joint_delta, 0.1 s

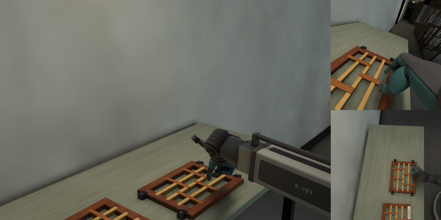R joints 4 92 30 -37 -72 97, 645 -142 73, 36 1 -93, 2 -100 0, 14, tips 15 25 122, 15 70 123, 6 37 86, -9 32 79, -18 32 70. Torso joints 554. Base. Camera -45 826 687, 66 -69 -30, -72 -69 0

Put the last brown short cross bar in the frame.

R500549504507461470499t500500500i500500500m500500500r500499499l500501500 B500500500
